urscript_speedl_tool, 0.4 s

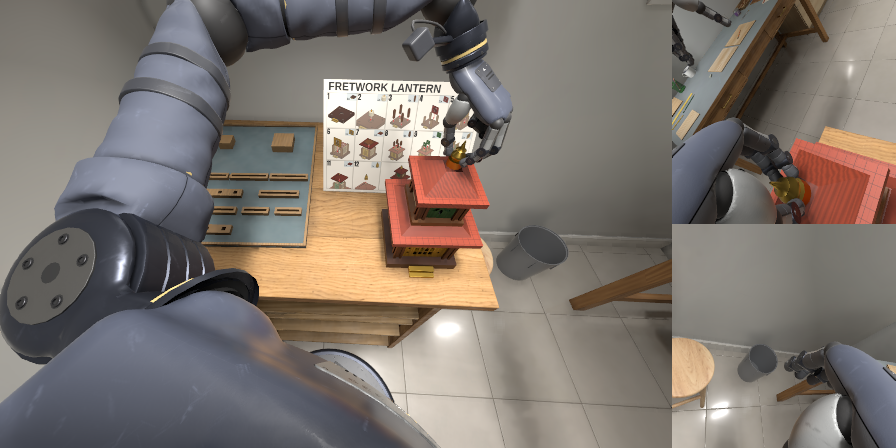R 512 235 155, 0 100 0, 57 0 82, 96, tips 15 -12 123, 21 106 124, 4 106 125, -13 107 122, -28 104 102. L 215 293 346, 0 100 0, -77 0 64, 18, tips 16 -30 124, 24 -62 125, 6 -63 125, -10 -43 56, -22 -42 51. Base. Head 35 56. Camera 590, 0 83 56, 100 0 0

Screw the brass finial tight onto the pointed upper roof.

speedl(in_tool([0.000, 0.000, 0.000, 0.00, 0.00, 0.00]), a=5) # right
rq_move(0) # right
set_thumb([0.000, 0.000, 0.000]) # right
set_index([0.000, 0.000, 0.000]) # right
set_middle([0.000, 0.000, 0.000]) # right
set_ring([0.000, 0.000, 0.000]) # right
set_little([0.000, 0.000, 0.000]) # right
speedl(in_tool([-0.001, 0.001, 0.002, 0.00, 0.00, 0.00]), a=5) # left
rq_move(193) # left
set_thumb([0.000, 0.045, 0.010]) # left
set_index([0.003, -0.027, 0.007]) # left
set_middle([-0.001, -0.028, 0.009]) # left
set_ring([0.000, 0.000, 0.000]) # left
set_little([0.000, 0.000, 0.000]) # left
set_base([0.000, 0.000, 0.000])
set_head([0.00, 0.00])
